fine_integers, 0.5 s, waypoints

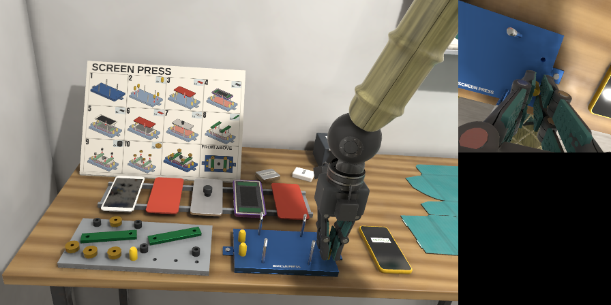R 564 -237 46, 0 0 -100, -48 -88 0, 10. Base. Camera 172 249 533, 76 -47 -46, -49 -87 7
56387,-23699,4614,-30424,7810,65,979,0,0,0

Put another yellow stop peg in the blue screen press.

56401,-23755,4587,-30432,7814,64,2037,-1,0,-1
